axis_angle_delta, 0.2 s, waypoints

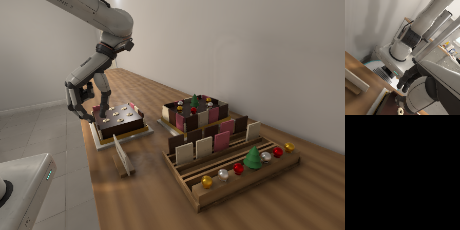R 353 164 912, 0 0 -100, -97 -24 0, 18, tips 21 47 176, 34 86 178, 9 86 178, -14 59 86, -31 57 77. Camera 438 -406 1121, 27 87 -41, 94 -33 -6

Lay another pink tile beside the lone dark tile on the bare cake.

position: 3.3 -1.5 2.4; rotation: -0.03 0.01 1.00 8.3; gripper: 1.9; thumb: 0.0 -0.1 0.0; index: 0.0 0.0 0.0; middle: 0.0 0.0 0.0; ring: 0.0 -0.3 0.5; little: 0.1 -0.1 0.6
